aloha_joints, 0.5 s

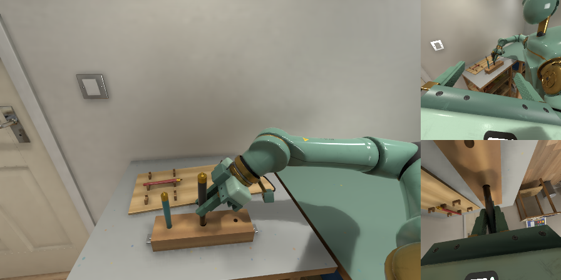R joints 81 85 -64 137 -99 57 156, 452 -222 926, 38 59 -71, -85 53 -1, 18. L joints 29 54 53 120 -71 111 -74, 321 336 1165, 24 -97 -9, -92 -19 -35, 110. Torso joints 193. Base. Head -38 27. Camera 206 -56 1254, 70 -55 -46, -61 -79 0
[0.505, 0.943, 0.922, 2.087, -1.246, 1.933, -1.297, 1.00, 1.420, 1.483, -1.117, 2.384, -1.735, 0.988, 2.723, 0.17, 0.193, 0.000, 0.000, 0.000, -0.662, 0.472]

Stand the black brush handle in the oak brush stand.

[0.505, 0.943, 0.922, 2.087, -1.247, 1.933, -1.298, 1.00, 1.401, 1.484, -1.128, 2.385, -1.749, 0.965, 2.727, 0.00, 0.193, 0.000, 0.000, 0.000, -0.660, 0.472]
